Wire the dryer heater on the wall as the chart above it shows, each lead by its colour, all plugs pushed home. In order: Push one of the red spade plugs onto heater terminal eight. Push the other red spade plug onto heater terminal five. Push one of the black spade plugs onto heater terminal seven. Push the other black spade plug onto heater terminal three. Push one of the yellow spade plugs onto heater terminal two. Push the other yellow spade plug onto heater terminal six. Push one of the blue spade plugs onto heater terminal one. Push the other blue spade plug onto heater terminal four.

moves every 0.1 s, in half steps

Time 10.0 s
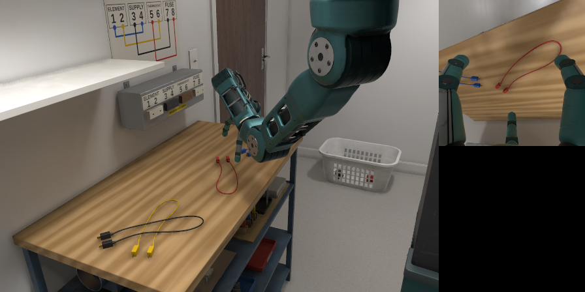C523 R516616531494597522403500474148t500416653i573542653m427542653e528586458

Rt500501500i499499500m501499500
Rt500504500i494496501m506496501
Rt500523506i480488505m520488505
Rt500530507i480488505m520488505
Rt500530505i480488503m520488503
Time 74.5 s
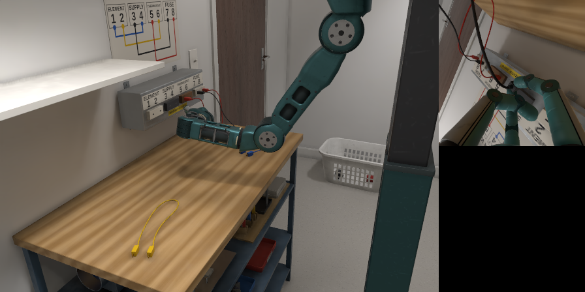C523 R470607581468516593405500467020t500529607i511507649m489507649e535598504

R468452505533494513500
R458466514517496507500
R465482517
R476496511502500499500
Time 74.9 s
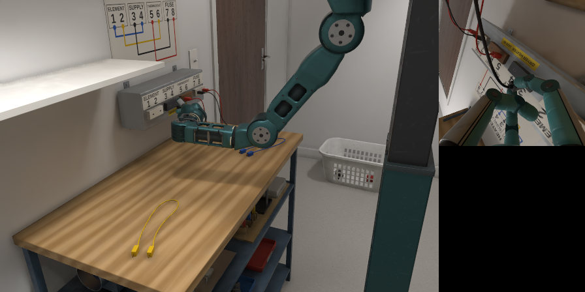C523 R462599583465498593406500465020t500529607i511507649m489507649e529595505

R489500505
hold
hold
hold
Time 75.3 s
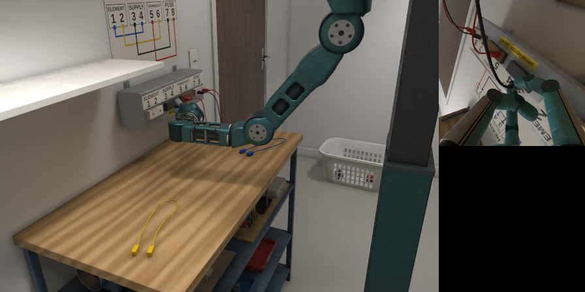C523 R461598584465498594406500465020t500529607i511507649m489507649e528593506

hold
hold
R496502501499502502500
R492502502
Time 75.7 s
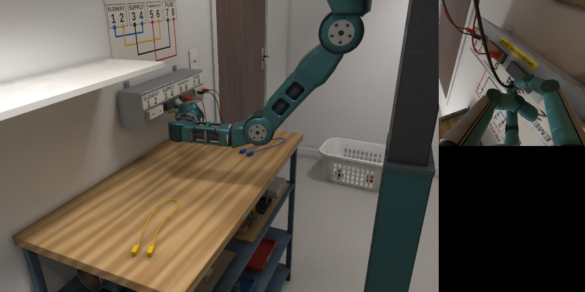C523 R461599584465498594406499465020t500529607i511507649m489507649e527593506

R490500503
R489500505
R491500505
R491500505
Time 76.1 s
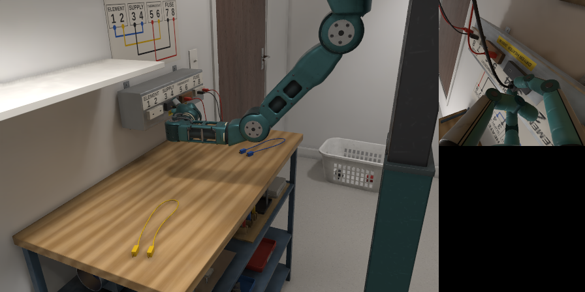C523 R458599585466498594406499465020t500529607i511507649m489507649e525591507

R491500505
R489500505
R489500505
R487500506
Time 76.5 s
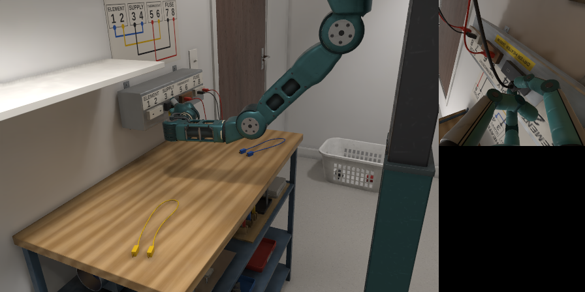C523 R457599586466498594406499466020t500529607i511507649m489506649e522588508

R489500505
hold
hold
hold
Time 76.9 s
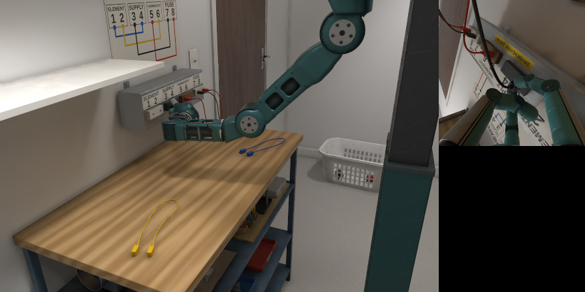C523 R456599586466498594406499466020t500529607i511507648m489506648e521588508

hold
R491500505
R488500508500496500500
R484498511498492499500
R481498512
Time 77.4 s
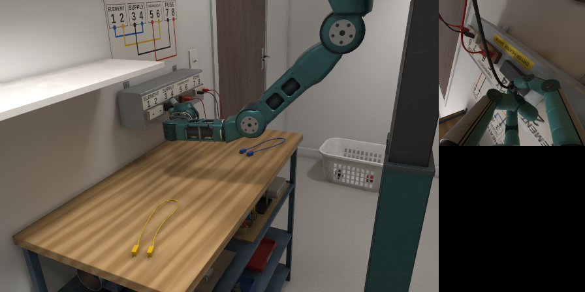C523 R456599586464499593407499464020t500529607i511507648m489506648e522588508

R479500513
R479500513t500500498
R487500506
R491500505t500500499
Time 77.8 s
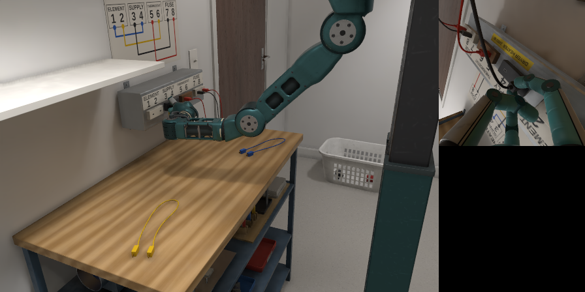C523 R455599587463499593407499463020t500529606i511507648m489506648e521588508

R494500502t500500501
R496500501
hold
hold
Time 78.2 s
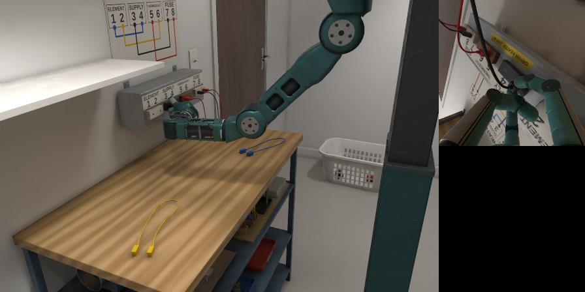C523 R455599587463499593407499463020t500529606i511507648m489506648e522589508

hold
Rt500500498i491495495m509495495
Ri508505498m492505498
hold
Ri508505498m492505498
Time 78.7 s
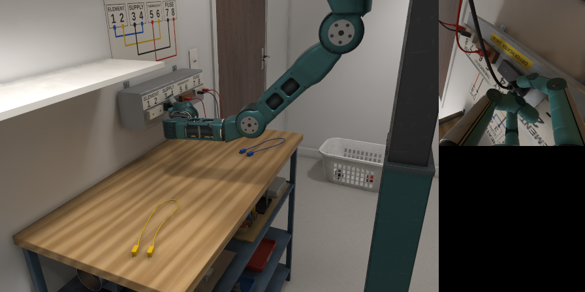C523 R454599587462499593407499462029t500529604i517510646m483510646e522588508

Rt500500501i510506501m490506501
Rt500500502i504503504m495503504
Ri499499504m501500504
Rm504498503
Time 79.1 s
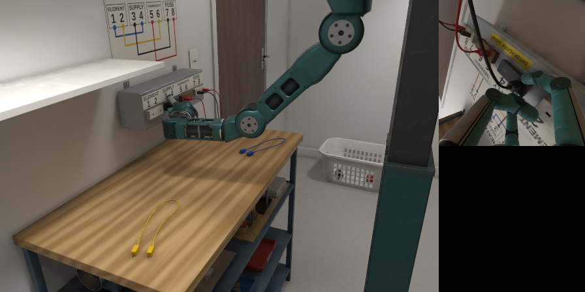C523 R454598587463499593407499463037t500530606i522513650m478513650e522588508

Ri498499503m502499503
R500502500m501500502
Ri500500502m500500502
hold
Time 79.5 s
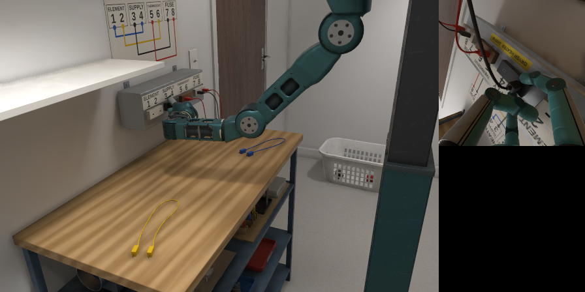C523 R454599587463499593407499463035t500530606i521512652m479512652e522588508

R502500499
R509500495
R519500486
R528500467
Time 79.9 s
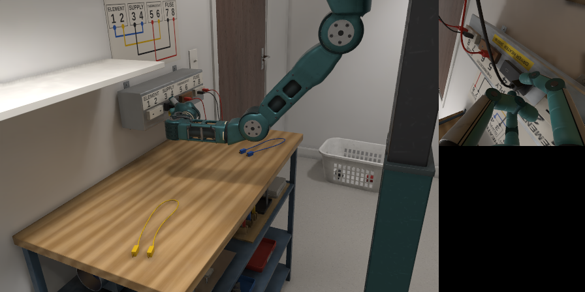C523 R457599585463499593407499463035t500529606i521512652m479512653e525591507

R531500451
R528504446498500499500
R518510442493498498500
R503528441479492492500
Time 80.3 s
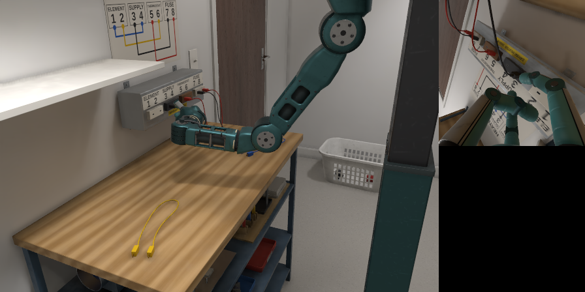C523 R462600574462502592408499462035t500529606i521512652m480512653e532597501

R487546437464486484500
R476550428458484479500
R469548417456480478500
R465542410456478478500
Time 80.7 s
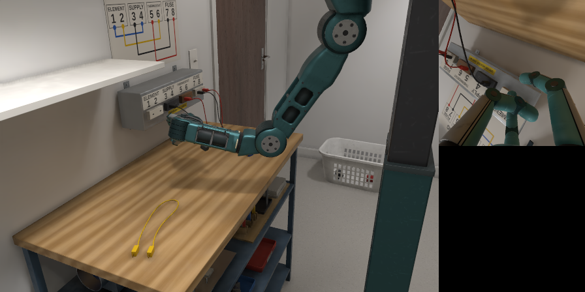C523 R456612556453539579414498449035t500530606i521512652m480512653e534599496

R464538406458478479500
R465536402459476481500
R464534400461474480500
R465528398461474480500
